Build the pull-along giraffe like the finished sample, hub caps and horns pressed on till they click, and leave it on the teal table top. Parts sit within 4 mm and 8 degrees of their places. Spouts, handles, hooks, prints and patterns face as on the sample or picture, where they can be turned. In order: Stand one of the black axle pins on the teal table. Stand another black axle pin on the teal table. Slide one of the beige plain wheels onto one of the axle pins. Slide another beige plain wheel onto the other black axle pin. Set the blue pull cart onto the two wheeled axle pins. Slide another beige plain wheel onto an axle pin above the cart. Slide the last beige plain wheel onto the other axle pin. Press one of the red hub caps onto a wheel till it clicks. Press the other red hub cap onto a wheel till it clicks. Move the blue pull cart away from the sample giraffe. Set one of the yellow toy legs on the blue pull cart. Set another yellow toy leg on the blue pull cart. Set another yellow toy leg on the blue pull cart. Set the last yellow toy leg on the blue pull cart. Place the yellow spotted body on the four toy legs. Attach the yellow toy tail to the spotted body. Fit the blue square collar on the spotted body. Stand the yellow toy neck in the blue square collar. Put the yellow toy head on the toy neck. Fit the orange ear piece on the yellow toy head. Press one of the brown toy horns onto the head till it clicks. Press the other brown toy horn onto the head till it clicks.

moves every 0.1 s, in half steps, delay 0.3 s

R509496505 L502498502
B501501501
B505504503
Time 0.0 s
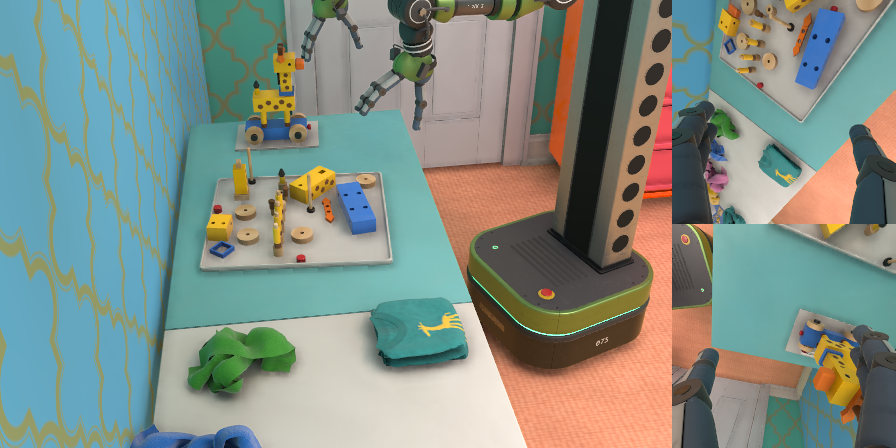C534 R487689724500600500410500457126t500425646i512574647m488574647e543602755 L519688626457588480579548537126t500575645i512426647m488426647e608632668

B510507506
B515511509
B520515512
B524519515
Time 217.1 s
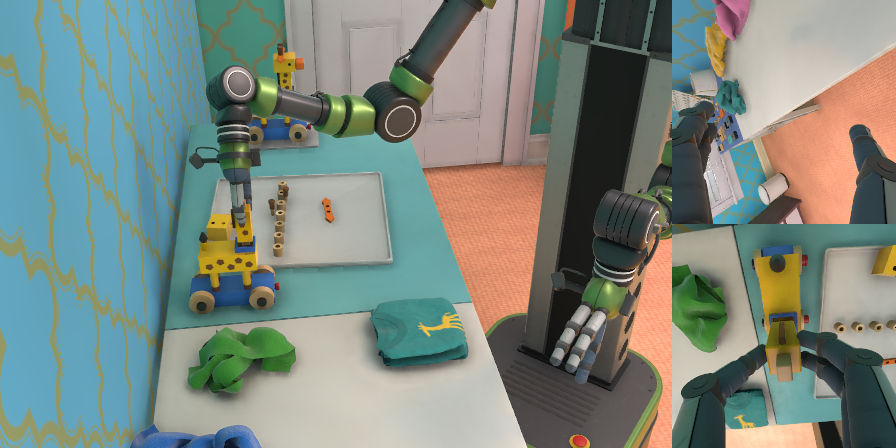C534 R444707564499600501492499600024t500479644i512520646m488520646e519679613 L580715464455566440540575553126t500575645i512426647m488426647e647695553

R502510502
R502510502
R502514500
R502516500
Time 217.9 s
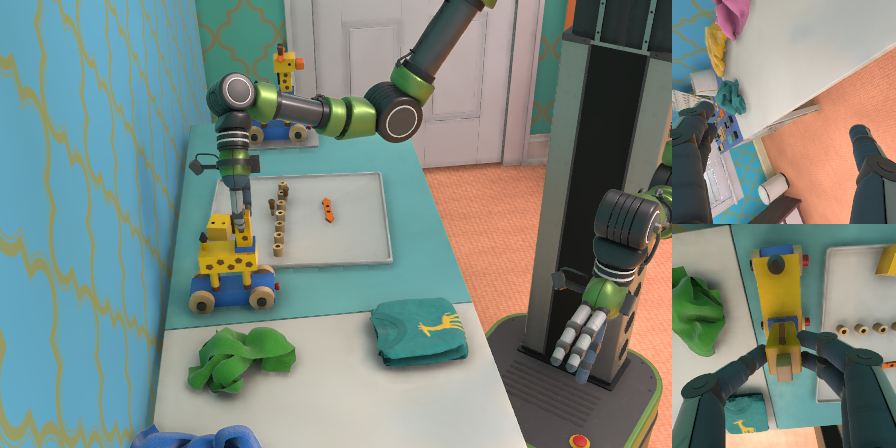C534 R444710564499600501493499600024t500479644i512520646m488520646e519680613 L580715464455566440540575553126t500575645i512426647m488426647e647695553

hold
hold
R502504502
R502498502t500514496i500487496m500487496
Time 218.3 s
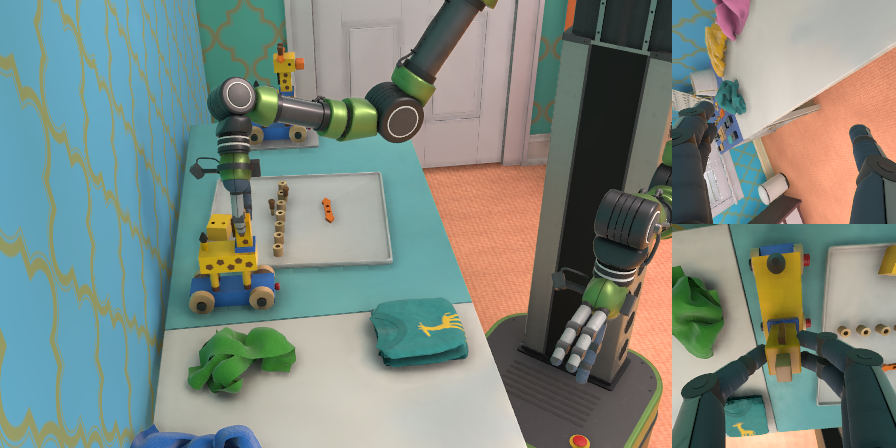C534 R444712564499600501493499600024t500479644i512520646m488520646e520680613 L581715464455566440540575553126t500575645i512426647m488426647e647695553

R502496502t500505499i500495499m500496499
Rt500499500i500501500m500501500
Rt500498500i500502500m500502500
R502496502t500497500i500503500m500503500
R502484500t500496500i500504500m500504500
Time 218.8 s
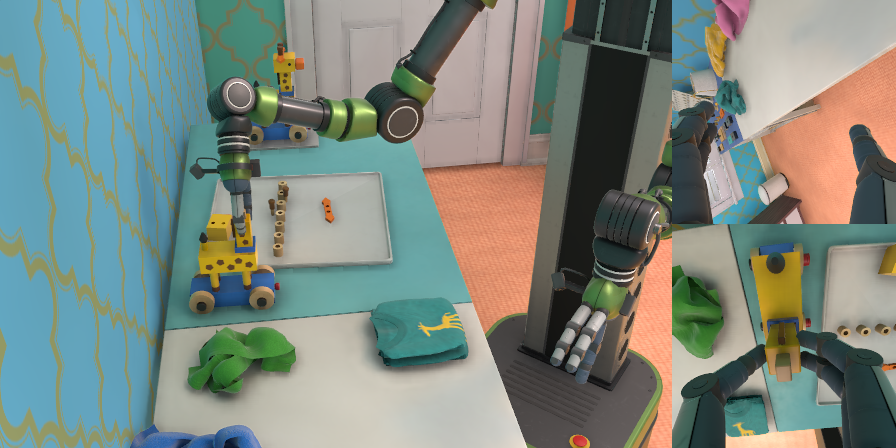C534 R444712564499600501493499600026t500478645i512521647m488521646e520680613 L580715464455566440540575553126t500575645i512426647m488426647e647695553

R502468500t500493500i500507500m500507500
R502450500t500495500
R502440502
R498442502t500499501
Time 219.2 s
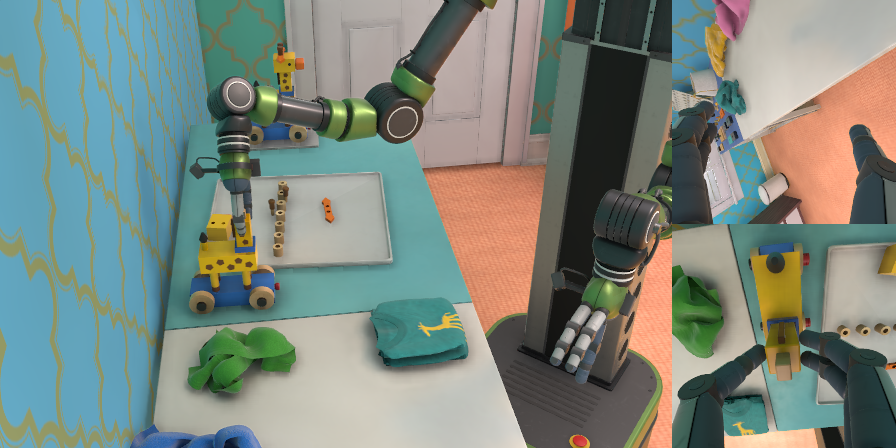C534 R444711564500600501493499600034t500474645i512525647m488525647e519680613 L580715464455566440540575553126t500575645i512426647m488426647e647695553

R493454505498496500500t500496501i500505500m500505500
R481470509497486507500t500492500i500508500m500508500
R472484514494474515500t500493500
R472494516493466521500
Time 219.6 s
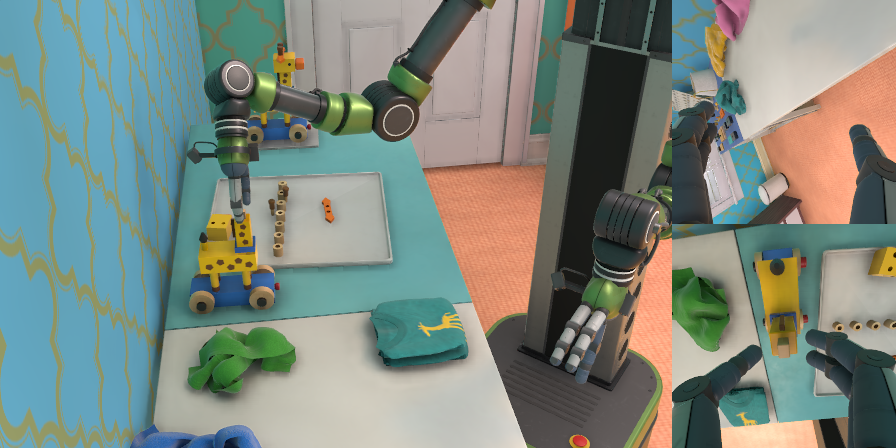C534 R444701564499600501493499600043t500469645i512529647m488529647e516677612 L580715464455566440540575553126t500575645i512426647m488426647e647695553

R476496516491462524500
R480498515494462525500
R482498513494460527500
R484500515496460529500
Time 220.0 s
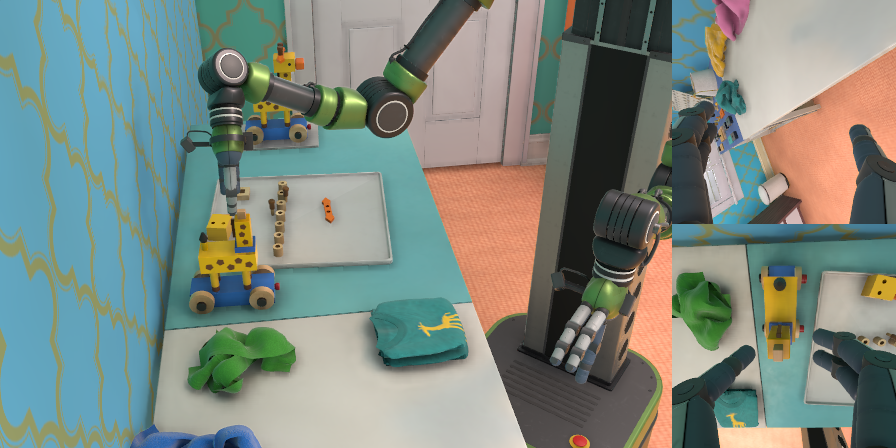C534 R438699567489599496475501597057t500462645i512537647m488537646e515677614 L580715464455566440540575553126t500575645i512426647m488426647e647695553

R484500515498462529500
R484500515500462528500
R484500515502464528500
R484500517504464530500
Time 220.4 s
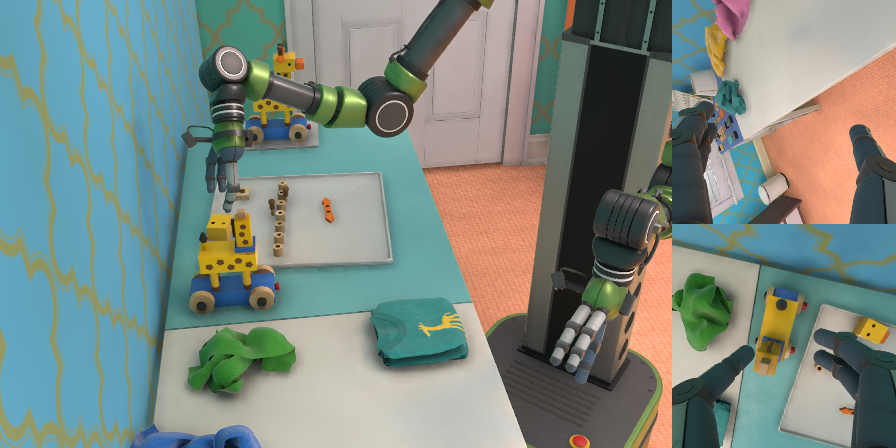C534 R434699569475596489452498588058t500462646i512537647m488537646e516678616 L580715464455566440540575553126t500575645i512426647m488426647e647695553

R486502516507464531500
R486502516507464531500
R486502516509466531500
R486502516511466533500
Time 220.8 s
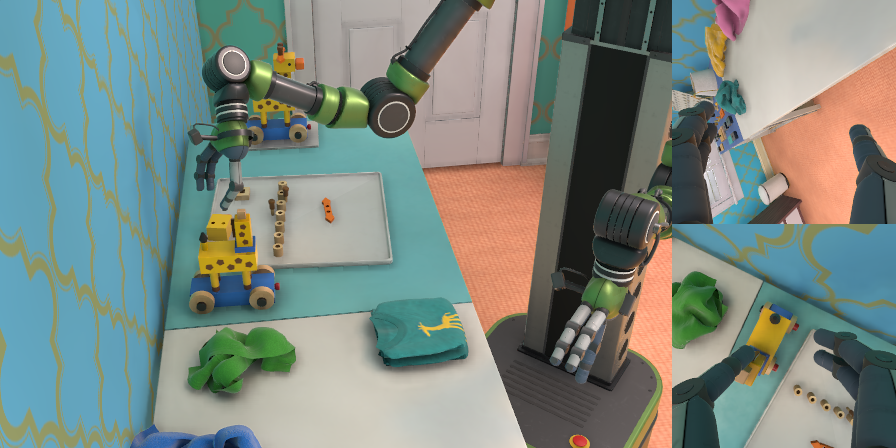C534 R431699571463591484437488577058t500462646i512537647m488537646e517679618 L580715464455566440540575553126t500575645i512426647m488426647e647695553

R489504518513468532500
R489504518513468532500
R487504518515468532500
R487504518517470532500
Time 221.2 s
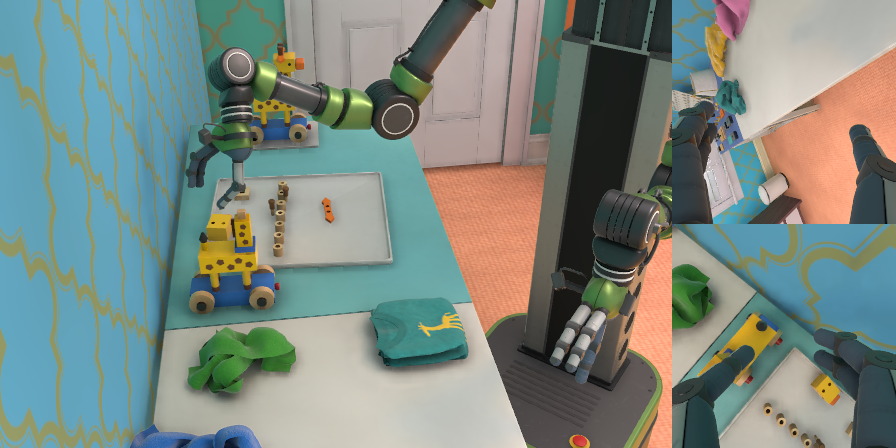C534 R428700574450584480427471561058t500462646i512537647m488537646e520681619 L580715464455566440540575553126t500575645i512426647m488426647e647695553

R489504520521470531500
R489504520523470529500
R489504522525470529500
R489506522526472526500
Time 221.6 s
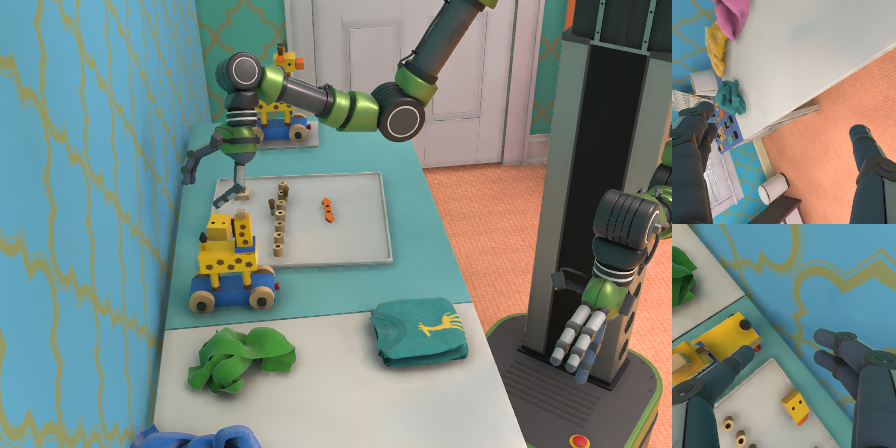C534 R425701577438575476424451543058t500462646i512537647m488537646e523684620 L580715464455566440540575553126t500575645i512426647m488426647e647695553

R489506522530472524500
R489506522531472520500
R489506522535472515500
R489506524534472513500
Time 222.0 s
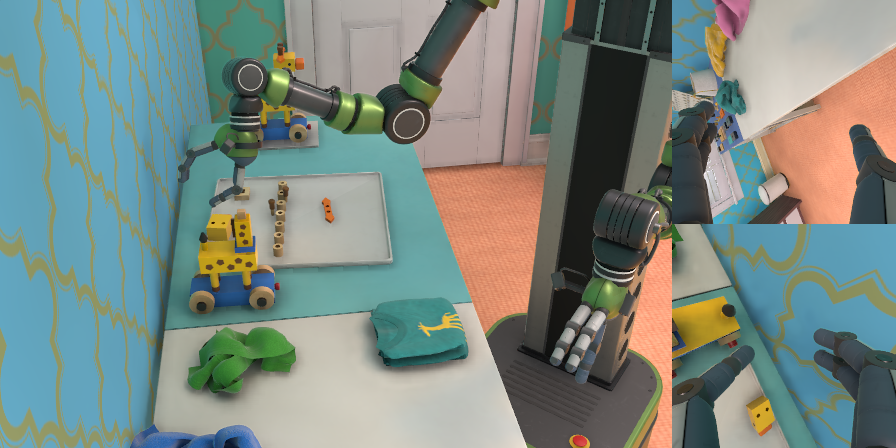C534 R422702581430567475429432518058t500462646i512537647m488537646e525685621 L580715464455566440540575553126t500575645i512426647m488426647e647695553

R489506524536472513500
R491506524536472511500
R493506523536472509500
R496504517525482506500
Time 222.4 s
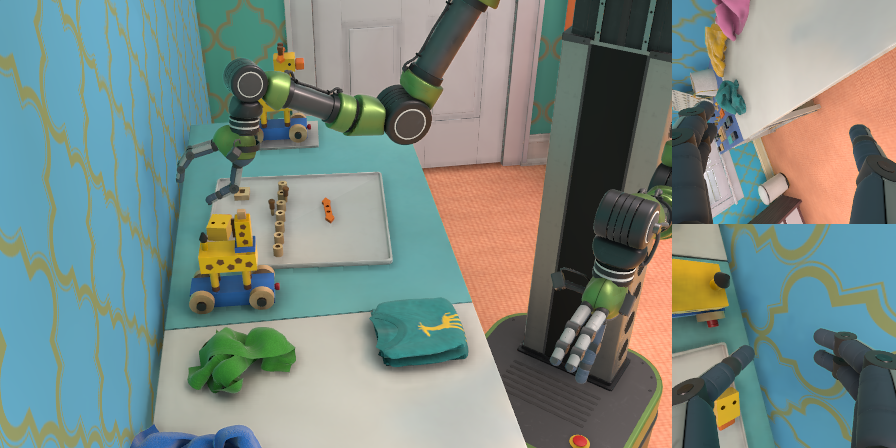C534 R420703584429566476433426494058t500462646i512537647m488537646e525685620 L580715464455566440540575553126t500575645i512426647m488426647e647695553

hold
R501498504504498501500
hold
hold
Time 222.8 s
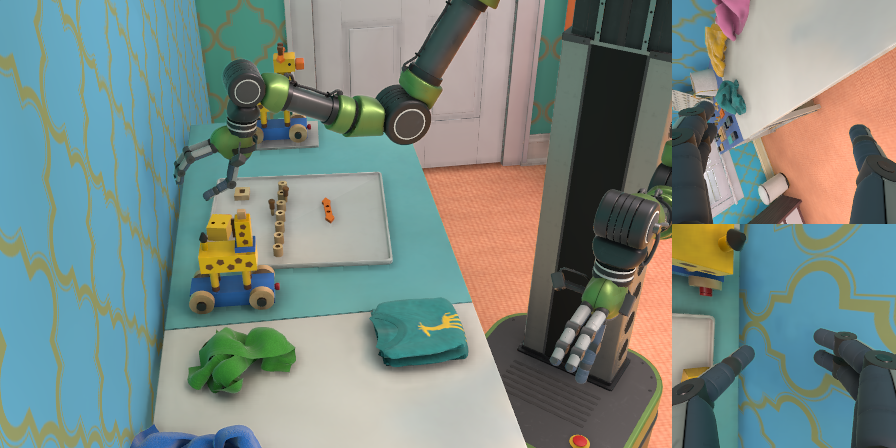C534 R419705588429567478439426471058t500462646i512537647m488537646e525684620 L580715464455566440540575553126t500575645i512426647m488426647e647695553

R499502508512490502500
R496506517525480502500
R495508523535474501500
R496506525536472497500
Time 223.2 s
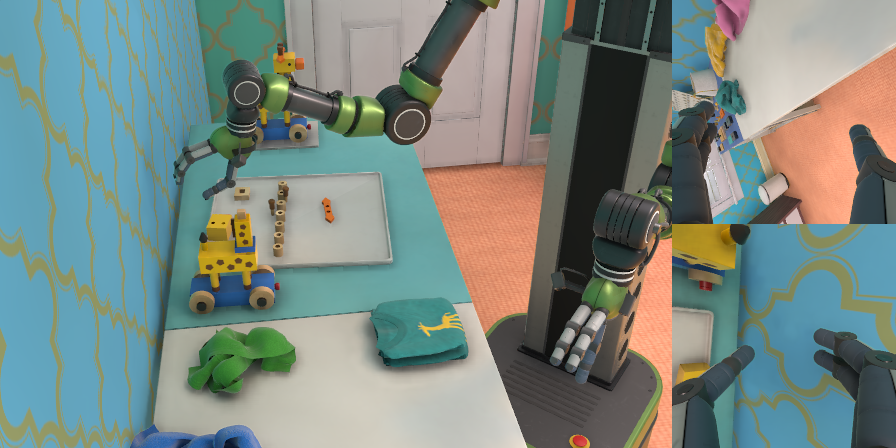C534 R418705588429567478440426468058t500462646i512537647m488537646e525684620 L580715464455566440540575553126t500575645i512426647m488426647e647695553

R496508525536470497500
R497508523536470495500
R498508525536468495500
R497508523536468495500
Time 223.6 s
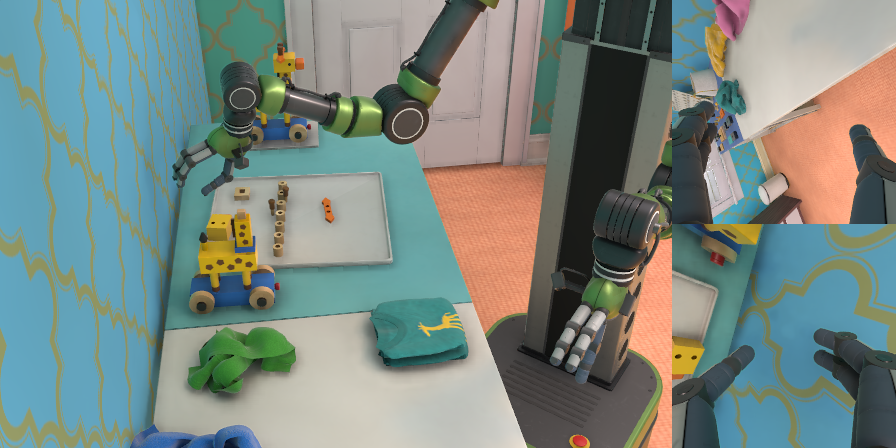C534 R417707592433572481447436444058t500462646i512537647m488537646e523683619 L580715464455566440540575553126t500575645i512426647m488426647e647695553

R498510525534468495500
R500510524533466493500
R502510524533466493500
R502510524531466493500
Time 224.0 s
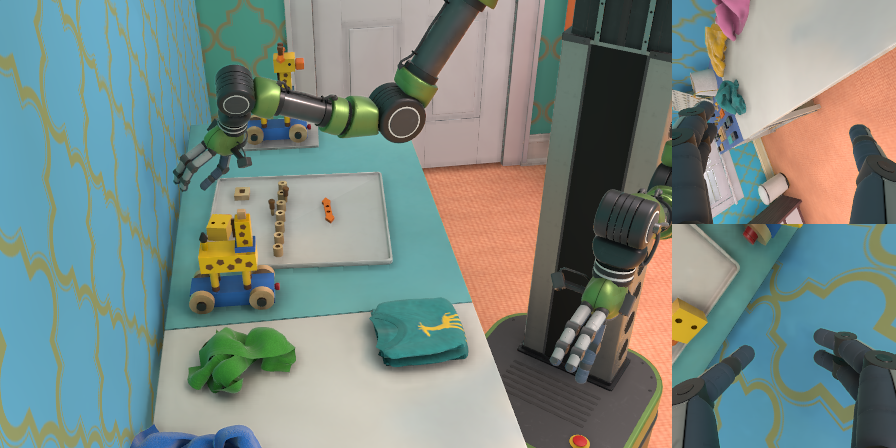C534 R416709597440578484460454421058t500462646i512537647m488537646e521682618 L580715464455566440540575553126t500575645i512426647m488426647e647695553

R502512524529464494500
R502512524529464492500
R502512524529464492500
R503512522529464492500
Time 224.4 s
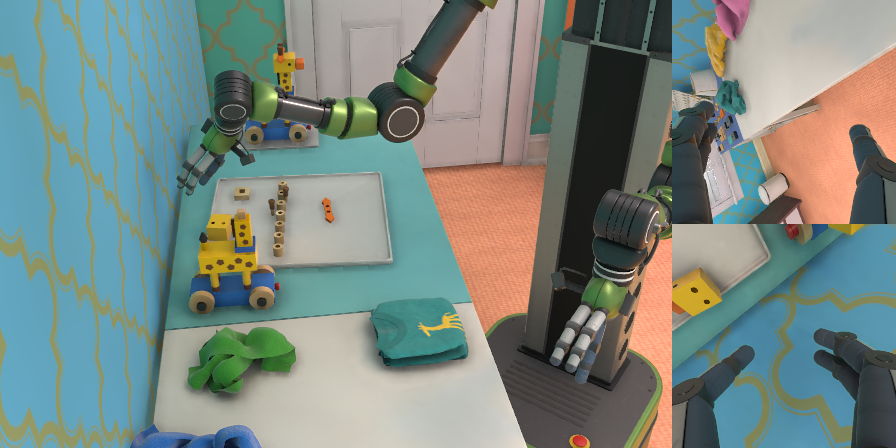C534 R416711601447584487478472407058t500462646i512537647m488537646e521682618 L580715464455566440540575553126t500575645i512426647m488426647e647695553

R503512522527462492500
R503512522525460490500
R504514524523460491500
R504514524523460491500
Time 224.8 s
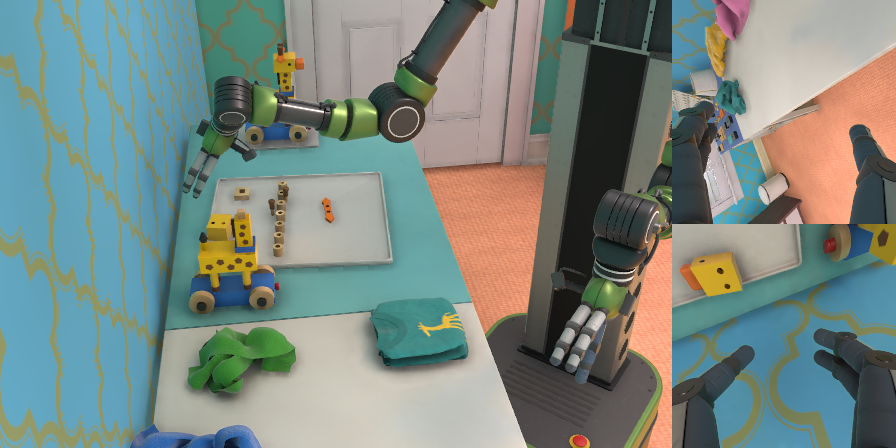C534 R416714605454588491499489401058t500462646i512537647m488537646e522682619 L580715464455566440540575553126t500575645i512426647m488426647e647695553

R505514521523460491500
R505514519521460491500
R507514519521460491500
R507516519519458489500
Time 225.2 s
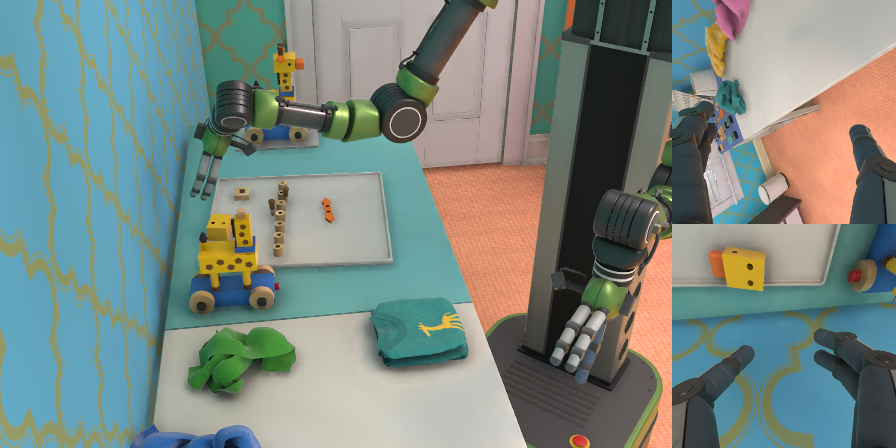C534 R417717608461592492520500402058t500462646i512537647m488537646e523683620 L580715464455566440540575553126t500575645i512426647m488426647e647695553

R507516519519458489500
R505516519517458489500
R507518519517458489500
R507518519514456488500
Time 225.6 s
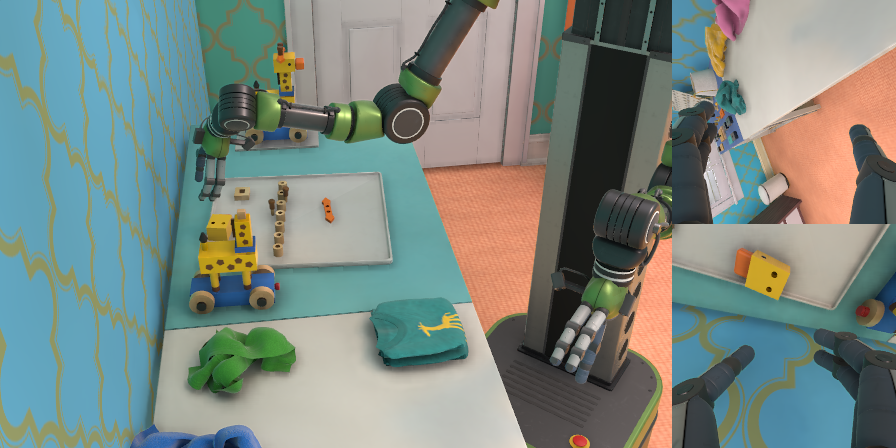C534 R418720612469595495544509411058t500462646i512537647m488537646e525685622 L580715464455566440540575553126t500575645i512426647m488426647e647695553

R507520517512456488500
R507520517512456488500
R506520515512456488500
R506520513510456488500
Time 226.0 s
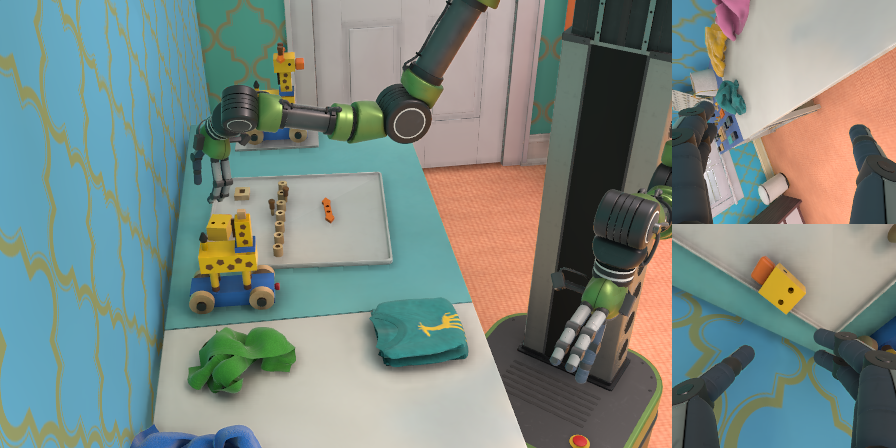C534 R419724615478598497569513429058t500462646i512537647m488537646e526686624 L580715464455566440540575553126t500575645i512426647m488426647e647695553

R506520513508456487500
R506522513506456487500
R506522511506454487500
R506522511506454487500
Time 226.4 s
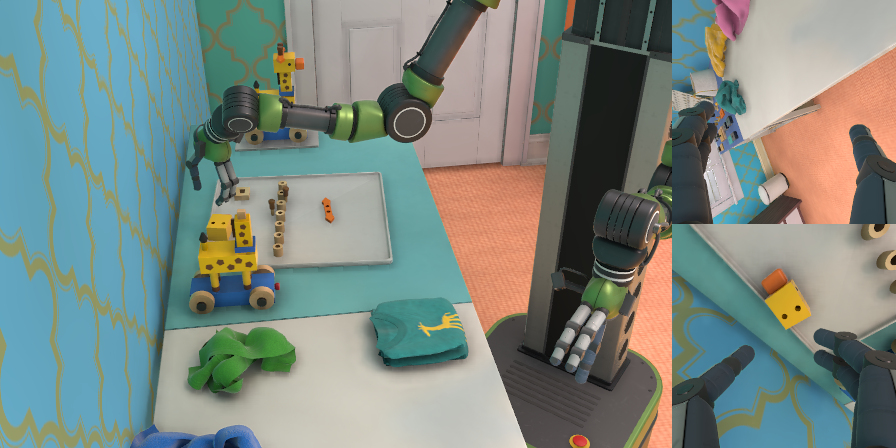C534 R420728617486599498584511448058t500462646i512537647m488537646e526686626 L580715464455566440540575553126t500575645i512426647m488426647e647695553

R505526509504454487500
R505534509504458487500
R503542508503468491500
R505544503501480494500
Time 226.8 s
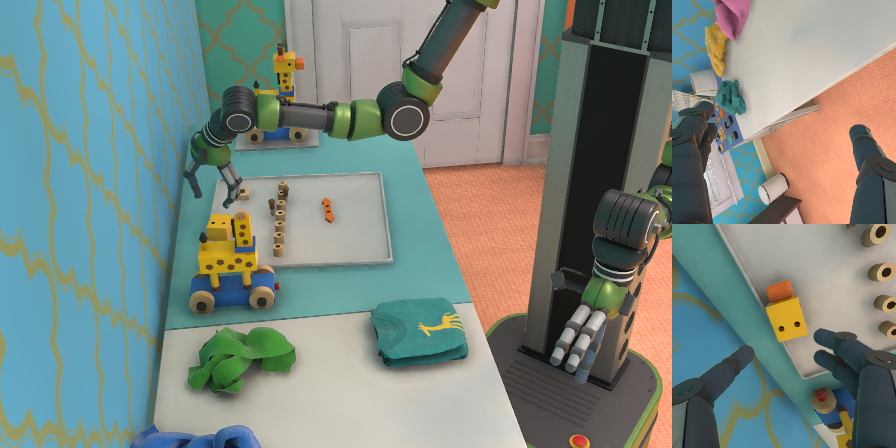C534 R420732619495600499596504473058t500462646i512537647m488537646e525686628 L580715464455566440540575553126t500575645i512426647m488426647e647695553

R504532501500490498500
hold
hold
hold
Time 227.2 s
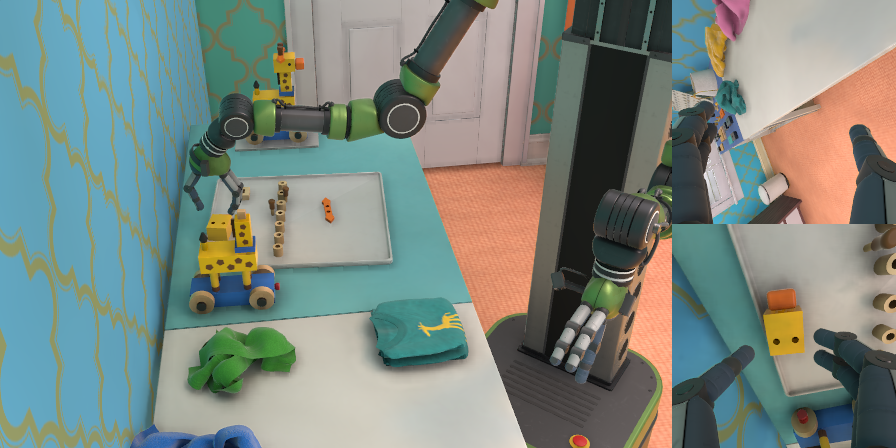C534 R421740620500600500599500489058t500462646i512537647m488537646e524685629 L580715464455566440540575553126t500575645i512426647m488426647e647695553

hold
R502506502
R503514504
R503524504
R504528501
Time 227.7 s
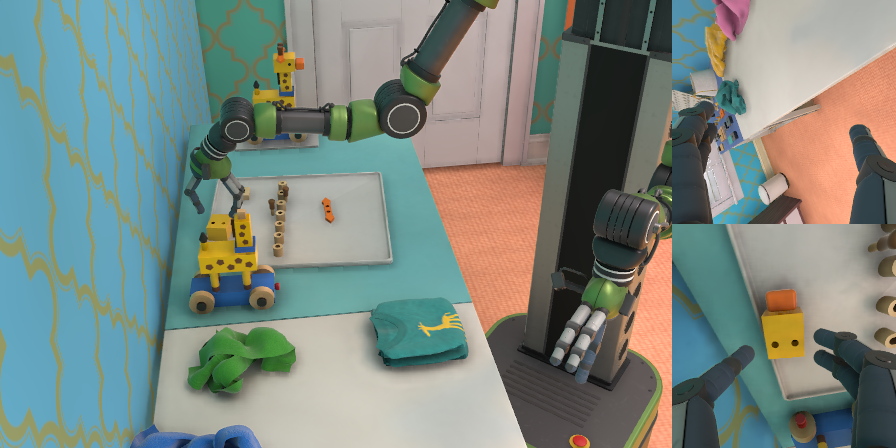C534 R421740620500600500599500489058t500462646i512537647m488537646e524685629 L580715464455566440540575553126t500575645i512426647m488426647e647695553

R504534501
R502538500t500504500i500496500m500496500
R502532500t500505500i500495500m500495500
R502522500t500505500i500495500m500495500
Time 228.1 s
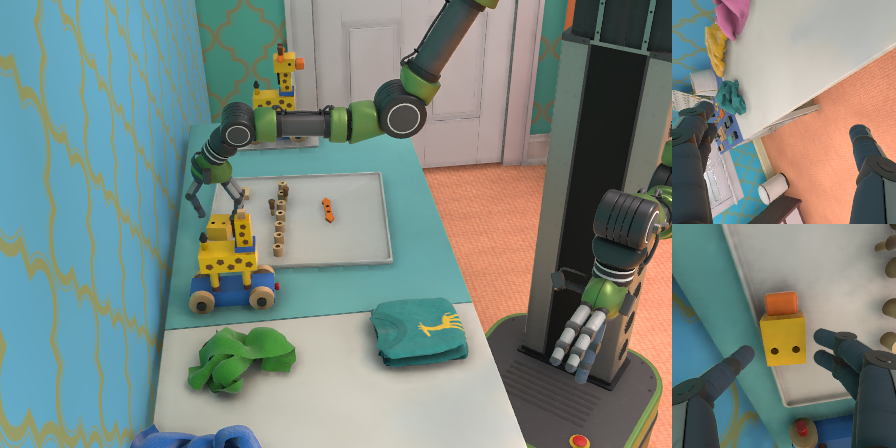C534 R421745620500600500599500489058t500462646i512537647m488537646e524685629 L580715464455566440540575553126t500575645i512426647m488426647e647695553

Rt500505500i500495500m500495500
Rt500505500i500495500m500495500
Rt500505500i500495500m500495500
Rt500501500i500499500m500499500
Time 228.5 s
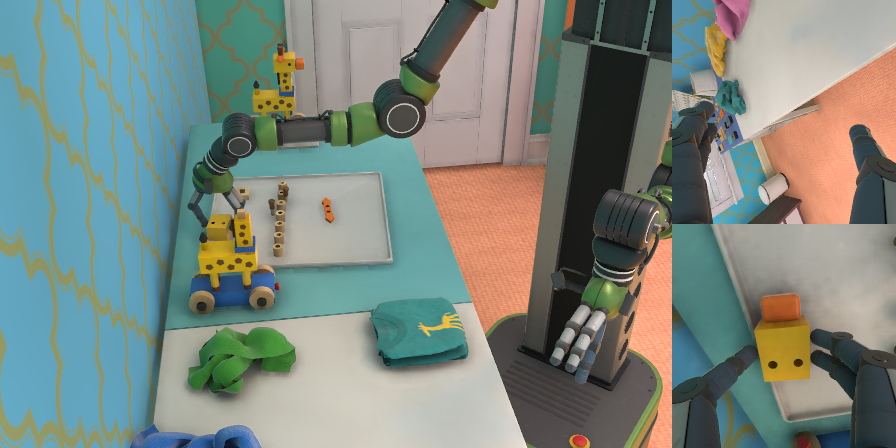C534 R421750620500600500599500489047t500467646i512532647m488532647e524685629 L580715464455566440540575553126t500575645i512426647m488426647e647695553

Rt500510497i500493498m500493498
Rt500520494i500485496m500486496
Rt500526490i500479494m500480494
hold
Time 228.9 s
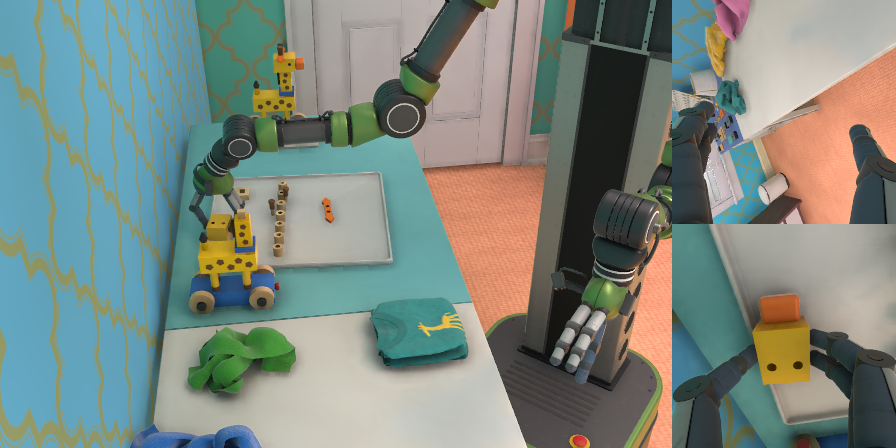C534 R421751620500600500599500489042t500470646i512530647m488530647e524685629 L580715464455566440540575553126t500575645i512426647m488426647e647695553

R502490500t500525491i500479494m500479494e496492501 L502492502e500494500
R502478500i500478494e496478501 L502480502e500480500
R502462502e496462501 L502464500e500464500
R502446502e498452500 L504448499e500452498
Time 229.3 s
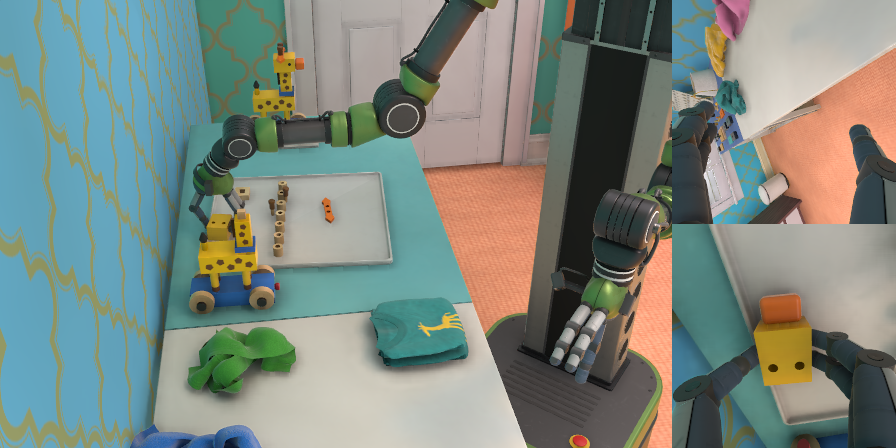C534 R421750620500600500599500489040t500472644i512529647m488529646e524685629 L580715464455566440540575553126t500575645i512426647m488426647e647695553

R502434502e498448500 L504436499e497448496
R504432499e498448500 L504434501e497448496
R504438499e498448500 L502440500e497448496
R504446499e498448500 L502446500e498448498
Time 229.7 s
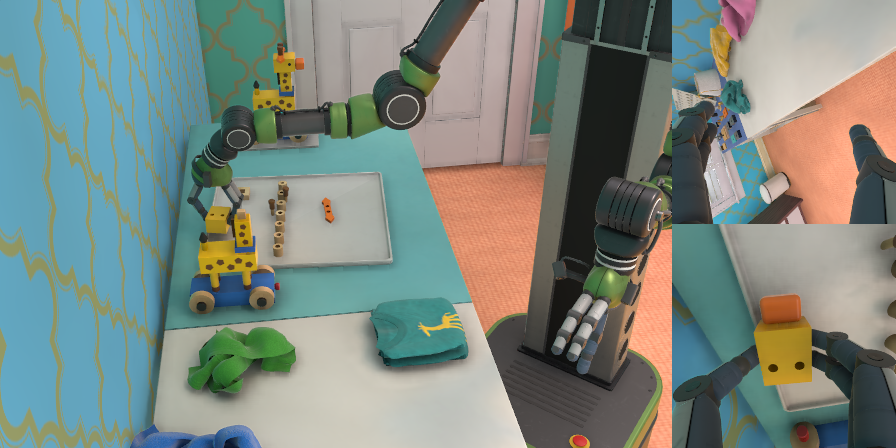C534 R421741620500600500599500489040t500472644i512529647m488529646e524678629 L580705464455566440540575553126t500575645i512426647m488426647e647688552

R502448500e496446501 L502450500e500448500
R502448502e496446501 L502450500e500448500
R502444502e496446501 L502448502e500448500
R502444502e496446501 L502446502e500448500
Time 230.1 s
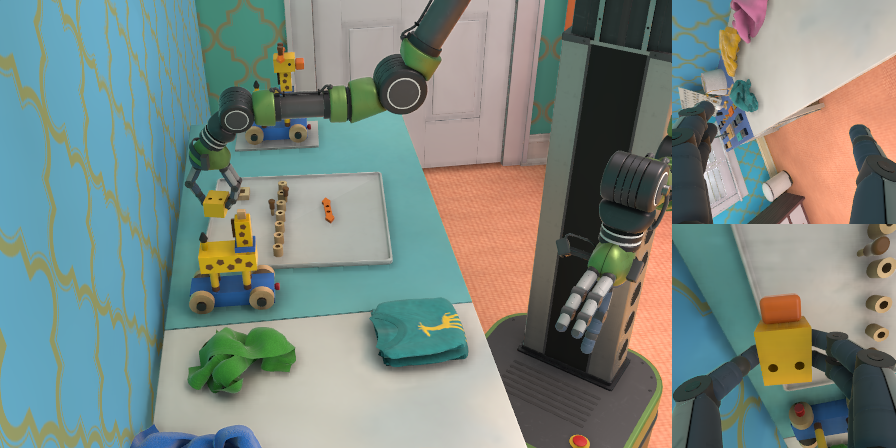C534 R421733620500600500599500489040t500472644i512529647m488529646e524669629 L580697464455566440540575553126t500575645i512426647m488426647e646679552

R502446500e496446499 L504448501e500448500
R502446500e496446499 L504448499e500448500
R502450500e496446499 L504452499e500448500
R504458499e496446499 L502460500e502448502
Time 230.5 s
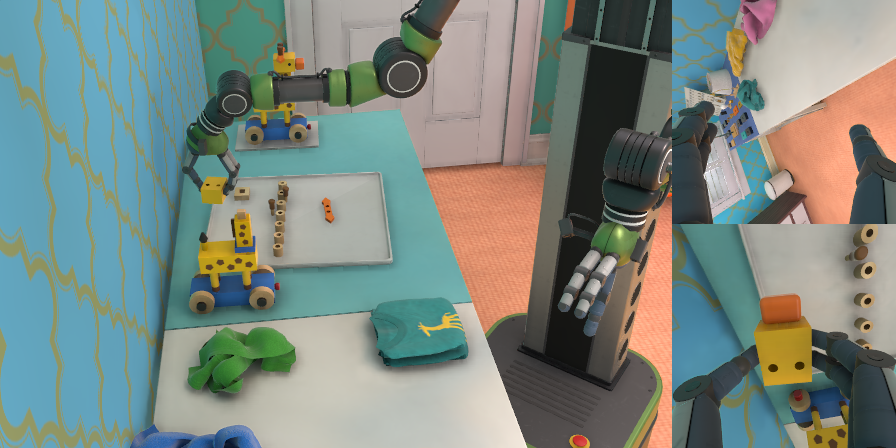C534 R421723620500600500599500489040t500472644i512529647m488529646e524660629 L580687464455566440540575553126t500575645i512426647m488426647e646670552

R504472501e496460501 L502474500e502464502
hold
hold
hold
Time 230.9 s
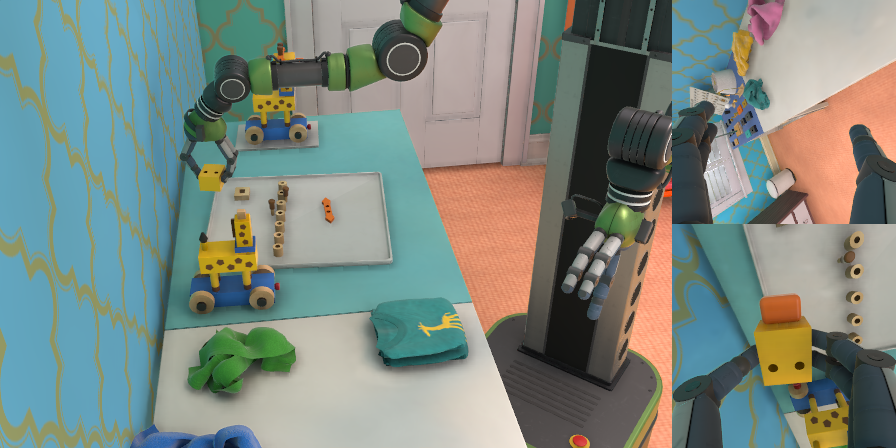C534 R421716620500600500599500489040t500472644i512529647m488529646e524651629 L580680464455566440540575553126t500575645i512426647m488426647e647661553

R503478495500504500500
R507460491500510500500
R513446478500522500500
R517444467500534500500 L504498501
R521446454500542502500
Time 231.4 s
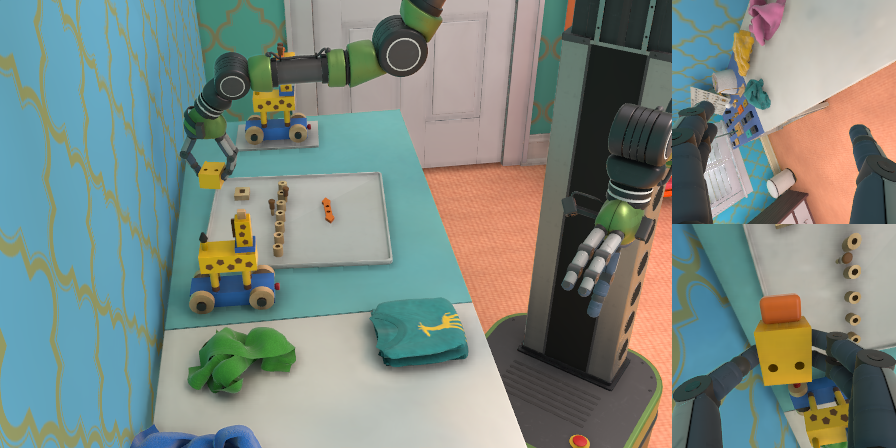C534 R421713620500600500599500486040t500472644i512529647m488529646e524650629 L580680464455566440540575553126t500575645i512426647m488426647e647660553

R525452448500546502500
R528458441500546502500
R527464439500546500500t500523492i500478493
R529468437500546500500
